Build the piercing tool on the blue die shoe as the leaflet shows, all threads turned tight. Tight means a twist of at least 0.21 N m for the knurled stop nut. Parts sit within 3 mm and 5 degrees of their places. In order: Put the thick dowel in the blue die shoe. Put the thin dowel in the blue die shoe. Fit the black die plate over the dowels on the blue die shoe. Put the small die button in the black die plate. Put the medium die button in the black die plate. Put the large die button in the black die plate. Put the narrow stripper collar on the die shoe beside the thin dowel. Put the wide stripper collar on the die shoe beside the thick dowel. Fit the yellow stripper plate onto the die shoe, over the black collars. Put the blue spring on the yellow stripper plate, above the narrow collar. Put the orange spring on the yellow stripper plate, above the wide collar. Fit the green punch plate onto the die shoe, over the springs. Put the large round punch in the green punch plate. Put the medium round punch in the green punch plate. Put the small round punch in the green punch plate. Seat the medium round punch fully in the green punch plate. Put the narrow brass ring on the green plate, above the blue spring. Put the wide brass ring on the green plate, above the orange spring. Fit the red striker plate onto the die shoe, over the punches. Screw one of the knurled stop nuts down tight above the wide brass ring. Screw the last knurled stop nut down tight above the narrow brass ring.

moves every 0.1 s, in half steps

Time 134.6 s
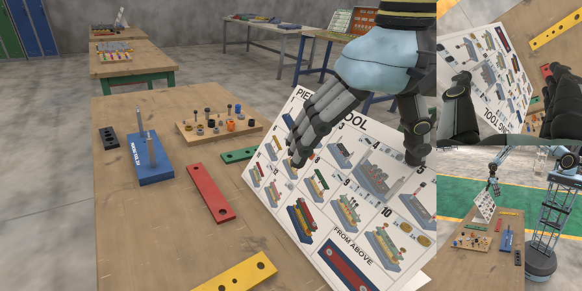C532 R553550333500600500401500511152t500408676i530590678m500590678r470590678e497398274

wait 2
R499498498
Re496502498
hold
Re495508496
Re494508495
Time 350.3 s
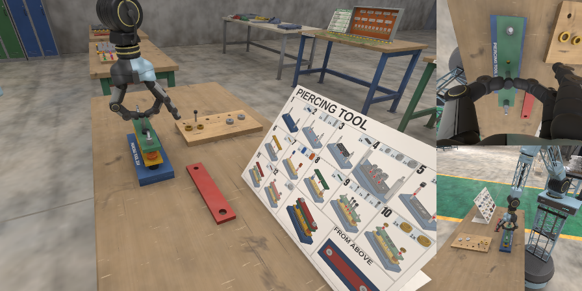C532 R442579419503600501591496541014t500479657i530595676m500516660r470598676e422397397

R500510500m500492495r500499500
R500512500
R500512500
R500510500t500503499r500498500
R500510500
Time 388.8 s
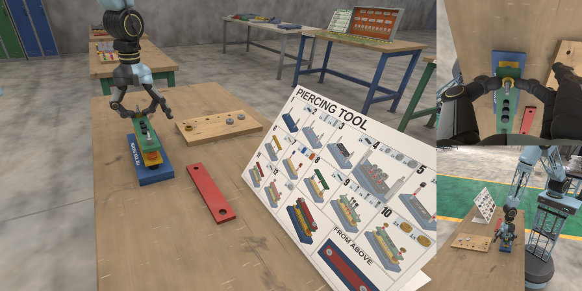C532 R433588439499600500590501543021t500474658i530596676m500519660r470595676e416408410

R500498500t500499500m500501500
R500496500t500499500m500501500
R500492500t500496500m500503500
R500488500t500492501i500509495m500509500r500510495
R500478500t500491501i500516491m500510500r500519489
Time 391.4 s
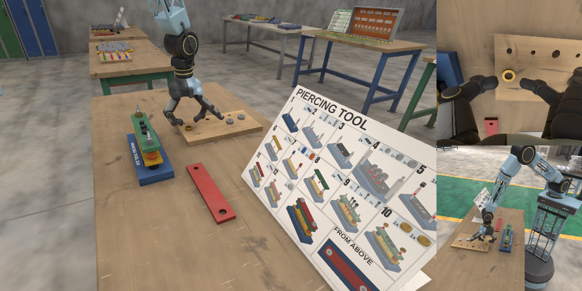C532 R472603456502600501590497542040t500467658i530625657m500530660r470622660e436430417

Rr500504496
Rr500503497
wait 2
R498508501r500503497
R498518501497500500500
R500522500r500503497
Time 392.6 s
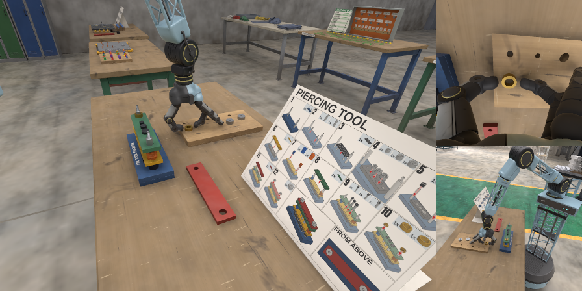C532 R472609456502600500590498542040t500467658i530624657m500530660r470623659e437435419

hold
R500502500
hold
R500502500
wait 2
Rt500504500m500496500
Rt500505500m500495500
Rm500495500
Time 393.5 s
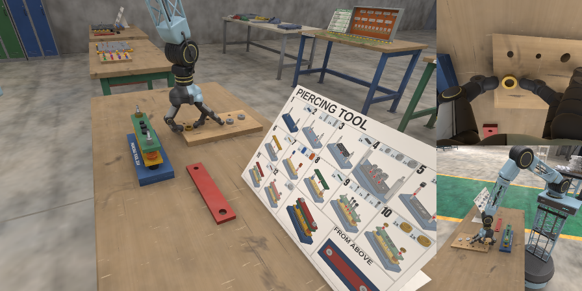C532 R472609456502600500590498542035t500469658i530624657m500528660r470625657e437436419

Rt500504500m500495500
Rm500495500
Rt500502500m500495500
Rt500503500m500495500
Rt500503500m500499500
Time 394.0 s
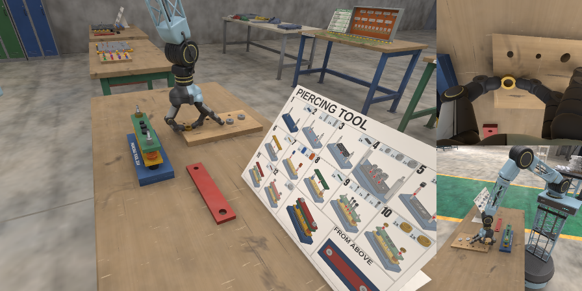C532 R472609456502600500591498542025t500473658i530624657m500522661r470625657e437436419

Rt500499500m500498499
Rt500501499i500497502m500495497r500497503
Rt500502499i500492506m500494497r500492507
Rt500503499i500493506m500493497r500491508
R499494498t500504499i500492506m500495498r500491507
R499484498i500492506r500491507
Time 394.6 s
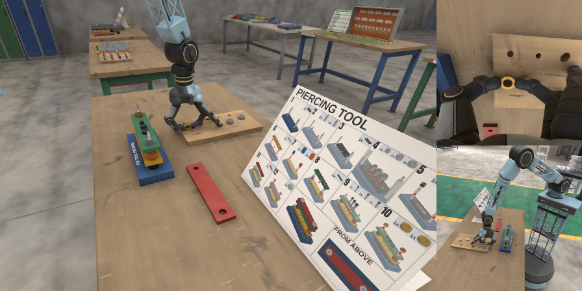C532 R472608456502600500591498542023t500473657i530616664m500520659r470615665e437435419

R499468496i500492506m500495499r500492505
R496454488i500492505r500493505
R492444473i500492505
R485440454i500492505m500494498r500495503
R480438437i500492505r500499501
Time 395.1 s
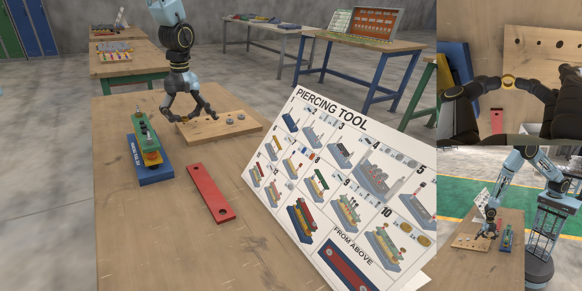C532 R469595449503600501590497543023t500473657i530604672m500520660r470605672e434423413

R475438426
R472442415i500496502r500499500
R472448411r500500499
R470452409
R469454408500502503500i500499500r500496502
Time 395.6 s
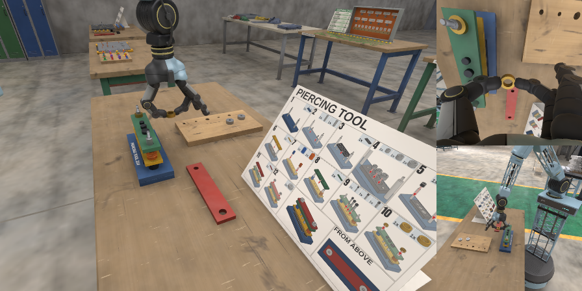C532 R461580425503600501590497543023t500473658i530599675m500520660r470605671e432403399

R471456406i500498501r500493504
R471460406
R470466412i500497501r500495502
R473476420
R479492433r500498501
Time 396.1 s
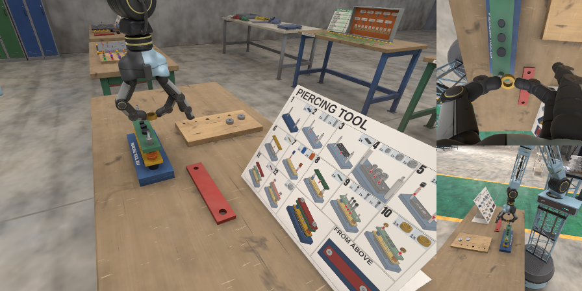C532 R454571401502600502591497542023t500473658i530595676m500520660r470597675e431390382

R485510451r500497501
R491518472
R496518488
R499514496
hold
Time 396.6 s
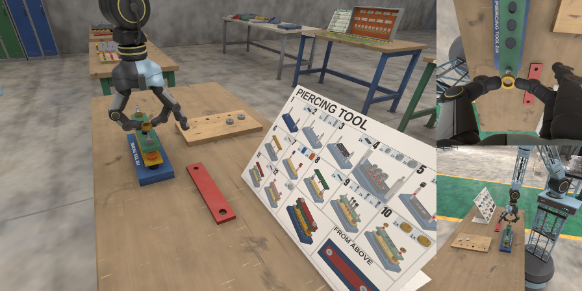C532 R452575396502600501591498542023t500473658i530595676m500520660r470594676e435392381

hold
hold
hold
hold
R501504502498500501500
R502508503495500504500
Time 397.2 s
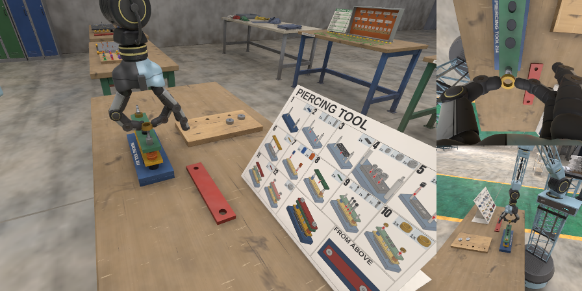C532 R452575396502600500591498542023t500473658i530595676m500520660r470594676e436392382

R501514502
R498520501
R500522500
R500520500
R500518500
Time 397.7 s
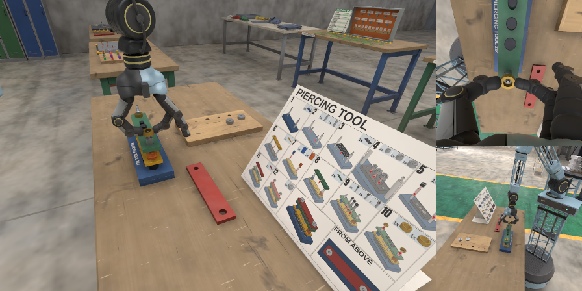C532 R452580396500600499591500542023t500473658i530595676m500520660r470594676e439397386

R500516500
R500514500
R500514500
R499516498
R499520498
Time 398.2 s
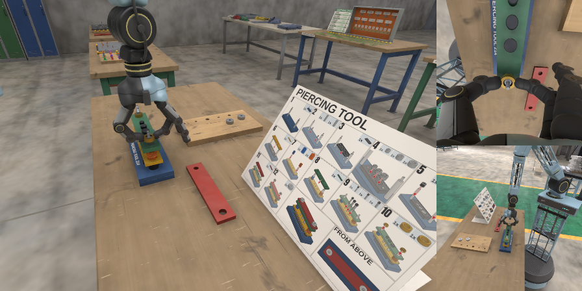C532 R452584396500600499591500542023t500473658i530595676m500520660r470594676e442400388

R500518500
R500514500
R500508500
hold
hold
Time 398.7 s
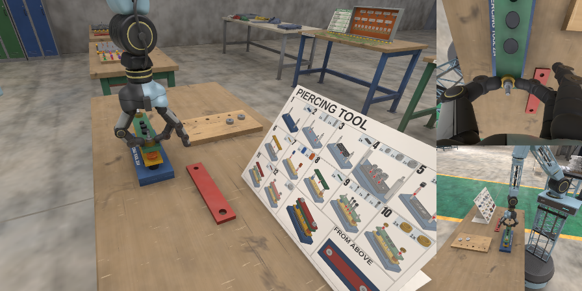C532 R452588396500600499591500542023t500473657i530595676m500520660r470594676e444403390

R500502500500498500500t500502499m500497499
R500500500500496500500t500500501m500499500
R500500500500498500500t500499500m500501500
R500500500500504500500t500499500
R500498500t500499500m500501500
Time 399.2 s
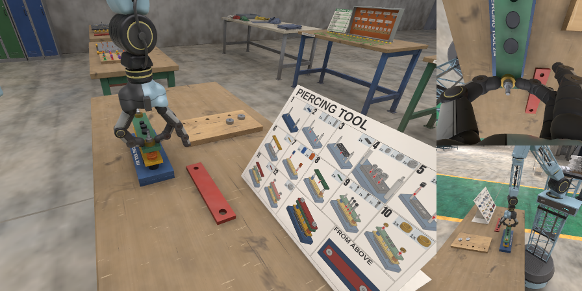C532 R452587396500600499591500542026t500472658i530595676m500521660r470594676e444403390

R500496500t500498500m500501500
R500492500t500494500i500502499m500506500r500502499
R500488500t500491501i500515492m500511500r500515492
R500478500t500490503i500520489m500512500r500520489
R505470496t500494502i500522486
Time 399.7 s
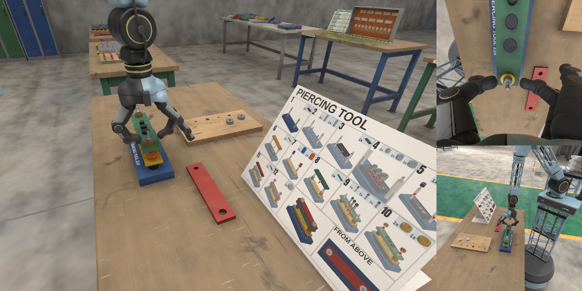C532 R452584396500600499591500542045t500464659i530610668m500532660r470609669e442400388

R518472484t500498500i500516489r500515490
R537482469i500511491r500512491
R553506457501500502500t500501499r500510492
R563530451
R573546457502500499500i500502498
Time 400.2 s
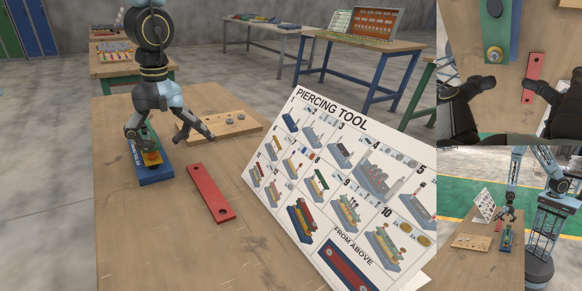C532 R465585386500600499591500542048t500463659i530623658m500534660r470624658e451400379

R578552473
R575552503
R570548532
R554548544500500497500
R538548539
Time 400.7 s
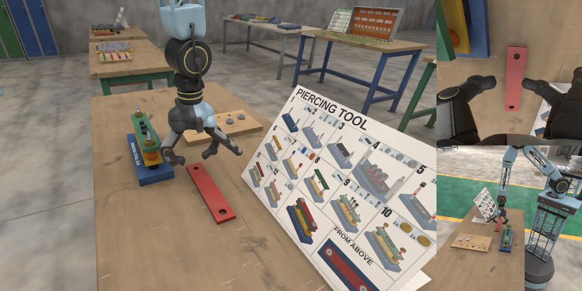C532 R483599391500600500591500542048t500463658i530624657m500534660r470624657e466414380

R521546524
R510542513
R504532505
R501520502
R500508500
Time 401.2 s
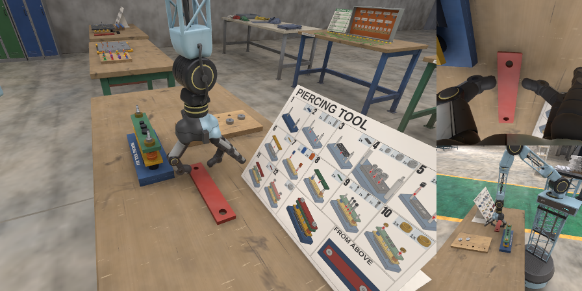C532 R486608394501600500591499542048t500463658i530624657m500534660r470624657e470424384

hold
hold
hold
hold
R498510501
R498520501501500502500
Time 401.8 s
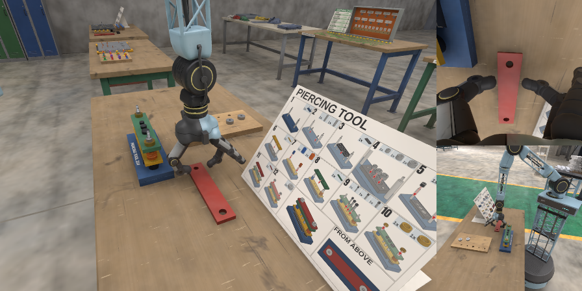C532 R486608394501600500591499542048t500463658i530624657m500534660r470624657e470425384

R500522500
R502514499
R499506498
R499502498
hold
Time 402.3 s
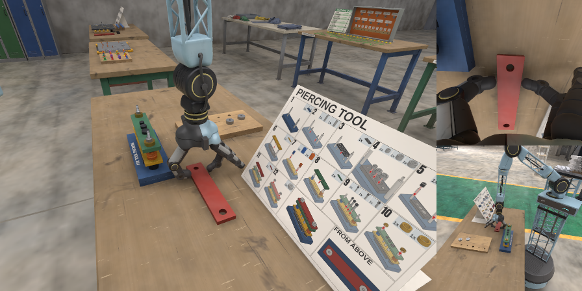C532 R485612394501600501591499542048t500463658i530624657m500534660r470624657e473428384

hold
Rt500501500m500499500
Rt500504500m500495500
hold
Rm500495500
Rt500503500m500499500
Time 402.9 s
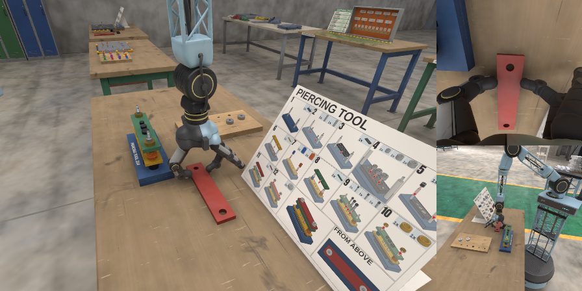C532 R485612394501600501591499542041t500467659i530624657m500531661r470624657e473428384

Rt500502499
Rt500506497i500497502m500491496r500498502
Rt500511495i500494505m500482492r500494505
Rt500515493i500492506m500476488r500493506
Ri500492506r500492506
Ri500492506r500492506
Ri500492505r500492506
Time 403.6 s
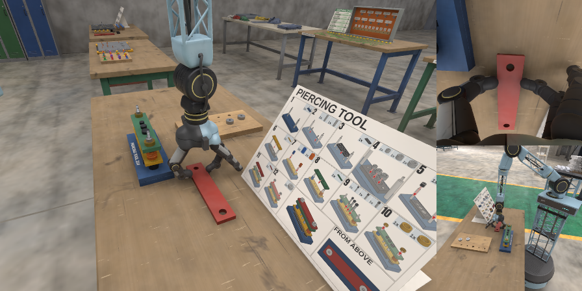C532 R485612394500600501591499542041t500467658i530615664m500531660r470615665e473428384

Ri500492505r500492505
R501500502i500492505r500492505
R505500509i500493504r500492505
R507500519i500494504r500492505
R512500531i500494504r500493504
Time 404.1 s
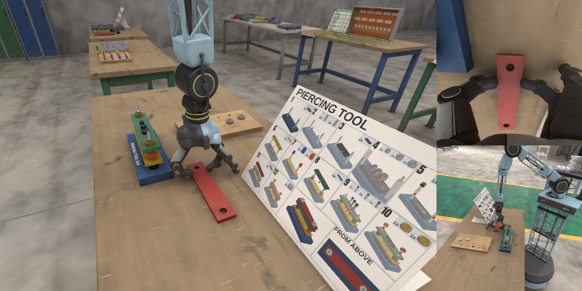C532 R486612395500600501591500541041t500467659i530604671m500531660r470604672e472428385

R514500537502500499500i500494503
R514500547502504499500i500493504
R514500557501506502500
R509500561501508502500t500515493i500495502r500497501
R506500561500510500500
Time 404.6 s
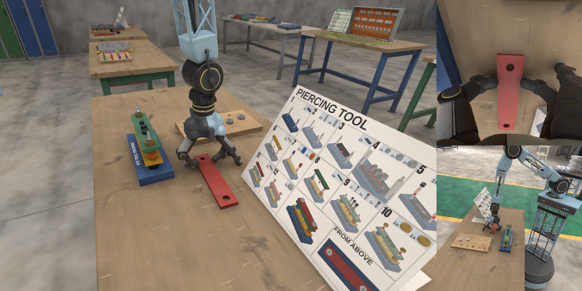C532 R490612408501600502593499536041t500467659i530598675m500531661r470600674e468430391

R503500553498512501500
R500500546500510503500r500495502
R498500534500508503500
R498500527501506502500
R494496525
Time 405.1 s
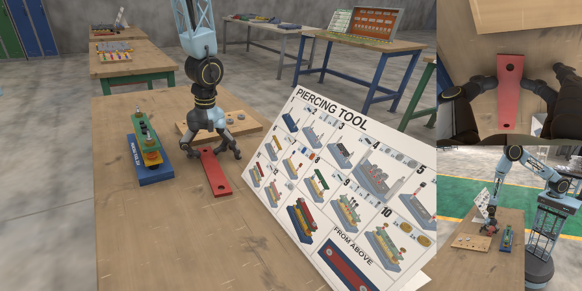C532 R490612418502600502596498527041t500467659i530595675m500531661r470597675e463431398

R494492522502500503500
R495484519506500505500
R497478515512500506500
R497474512514500505500
R497472512514500505500
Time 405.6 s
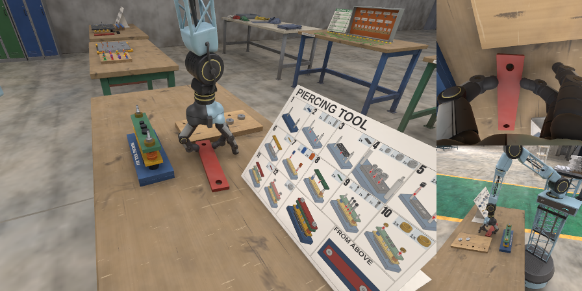C532 R489608423499600509596499527041t500467659i530594676m500531661r470595676e467429392

R495478516
R495486516504500502500
R491490525
R492492529
R494498522497500500500
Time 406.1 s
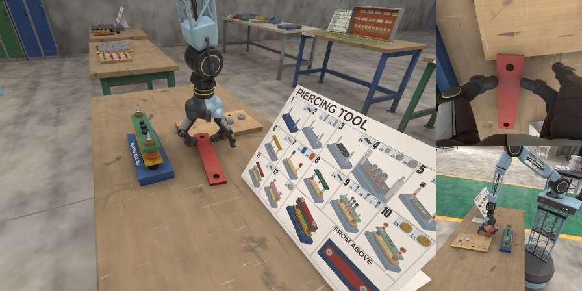C532 R487605429497599513596499527041t500467659i530594676m500531661r470594676e468427390

R495506514496500498500
R498506507496500498500
R500502503496500498500
R500500500497500500500
hold
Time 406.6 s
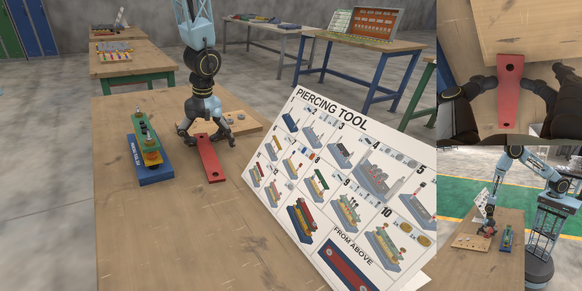C532 R487607431498600509596499527041t500467659i530594676m500531661r470594676e464429395

hold
R499502498t500512495m500482492
R500502497t500504499m500493498
R501500492t500499500m500500501
R503500485m500501500
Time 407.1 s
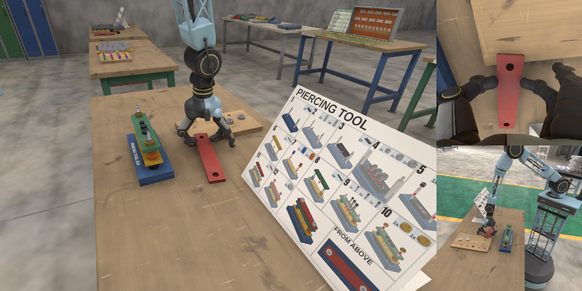C532 R487607430498600509596499527041t500467659i530594676m500531661r470594676e464429395

R506500475t500498500
R508500468m500502499
R511500461t500495500i500513493m500504500r500514493
R511502456503500500500t500493505i500522488m500507506r500520489
R510506457t500494505i500520489m500506506r500522486
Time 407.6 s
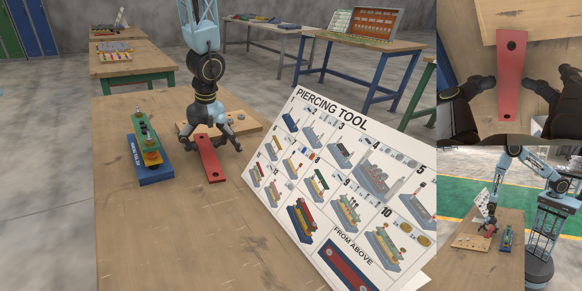C532 R490607420498599510596499527052t500462661i530609668m500537664r470609669e470428388

R511510459i500513491m500504504r500516489
R508518474i500511492r500512491
R503524488i500509493r500508494
R500522497
R500516500i500502498
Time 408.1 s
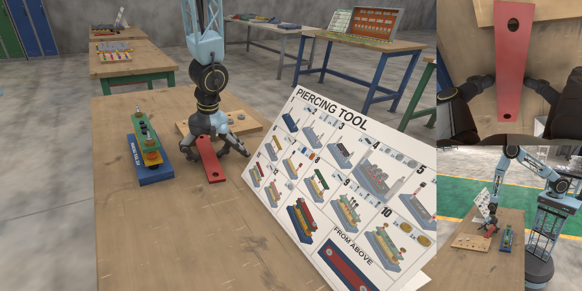C532 R491612415498599511596499527056t500459664i530622659m500539666r470624657e475431384

Ri500502498
hold
R500504500502500499500i500504496
R500504500
hold
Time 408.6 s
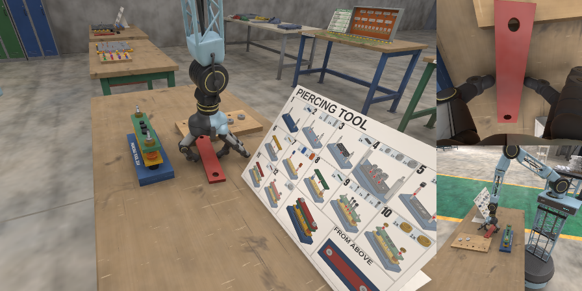C532 R491612415497599511596500527056t500460663i530622659m500539666r470624657e476432384

Rt500502498i500503498m500498497
Rt500505495m500495494
hold
Rm500495497
Rt500501500m500501500
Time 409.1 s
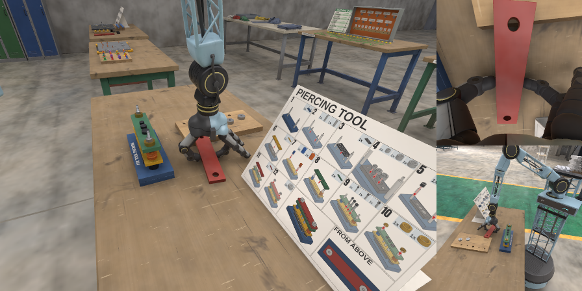C532 R491613415498599511596499527048t500464658i530624657m500535661r470624657e476432384

Rt500502503i500497502m500492498r500499501
Rt500507502i500493506m500484494r500495504
Rt500512500i500493506m500478491r500491507
Rt500512498i500492506m500480492r500492507
Rt500513493i500492506m500478490r500492506
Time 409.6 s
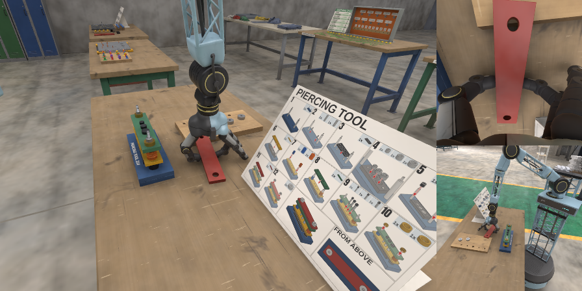C532 R491613415498599511596499527044t500465661i530616664m500532661r470616664e476432384

Rt500513492i500492506r500492506
Ri500492505r500492505
Rt500512493i500492505r500492505
Ri500492505r500492505
Ri500492505r500492505
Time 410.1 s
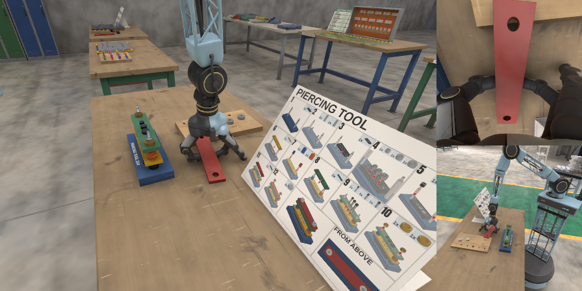C532 R491613415499599511596498527044t500465659i530605672m500532661r470612667e476432384

Ri500492504r500492505
R497496500
hold
Ri500494503r500492505
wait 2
R499496498
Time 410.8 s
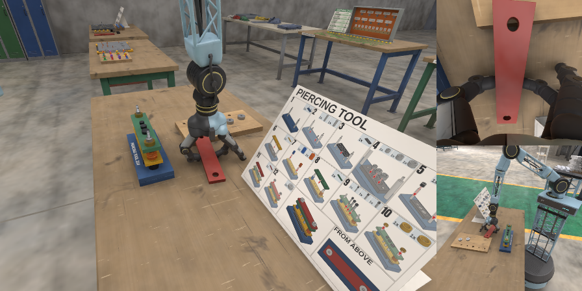C532 R491613415500599512596497527044t500465659i530599674m500532661r470610668e475432384

R499492498i500495502r500492505
R499484498
R498474501r500492505
R496462501r500492504
R492452499
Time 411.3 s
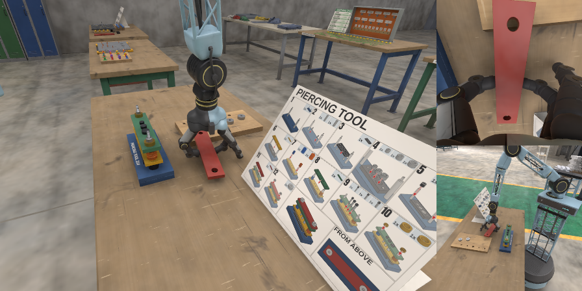C532 R490608415498599511596498527044t500465659i530595676m500532661r470600674e474428383

R483434501498498501500
R471428502497496500500r500496502
R455426504496494498500
R442428504496494498500
R432424504496494498500
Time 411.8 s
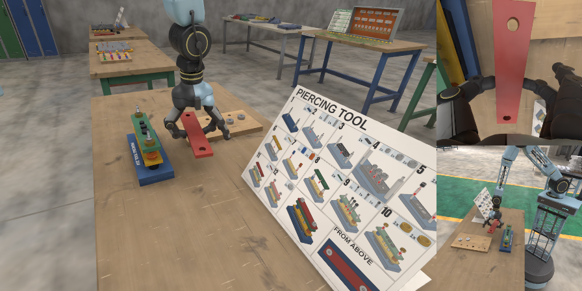C532 R479590416499600509595498531044t500465659i530595676m500532661r470596676e460412384

R424424503494492499500
R418428505493490498500
R416432506493492498500
R415434508493492498500
R415438505494492499500
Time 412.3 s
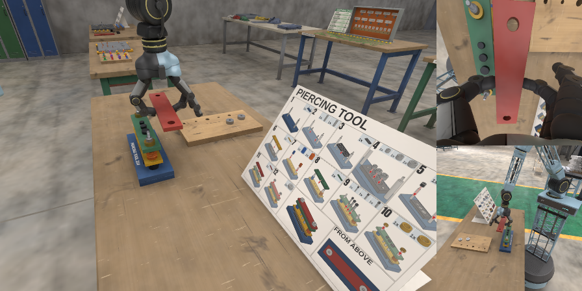C532 R457572417501600504592497538044t500465659i530595676m500532661r470595676e435395387

R418448505496494498500
R427462503496494498500
R445492504
R465520504
R484532499
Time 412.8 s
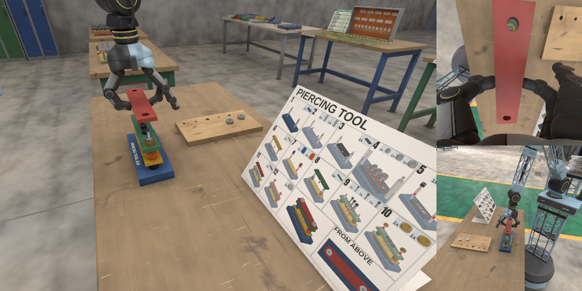C532 R442571418502600502591497541044t500465659i530595676m500532661r470595676e419390390

R496530498
R499520498
R500510500
R500502500
hold
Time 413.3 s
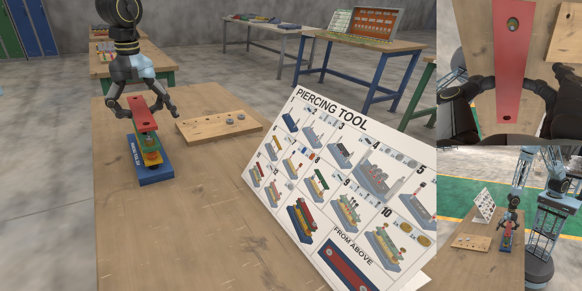C532 R442576418502600502591497541044t500465659i530595676m500532661r470595676e423395394

hold
hold
hold
hold
R502498499
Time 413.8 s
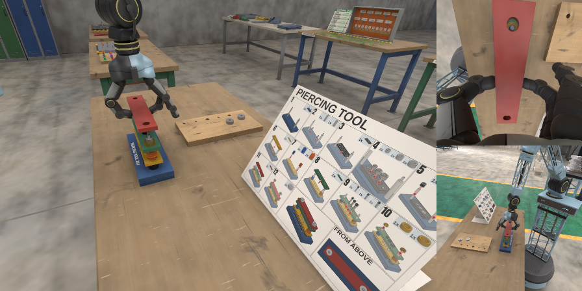C532 R442576418502600502591497541044t500465659i530595676m500532661r470595676e423395394

R504502499500500497500
R503504500
R499504498
R499504498
R502504499
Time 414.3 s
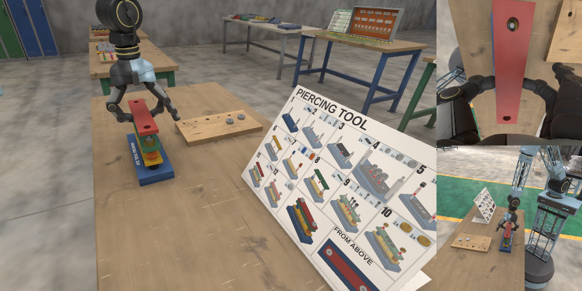C532 R442579418503600502591496541044t500465659i530595676m500532661r470595676e423397396

R500502500
R499502498
R499504498
R500506500
R500506500
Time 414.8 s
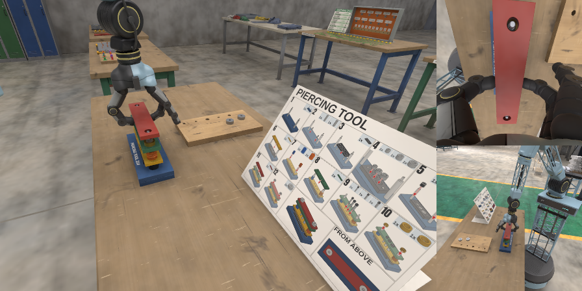C532 R442582418503600502591496541044t500465659i530595676m500532661r470595676e425400398

R500504500
R500504500
R499506498
R499506498
R499506498
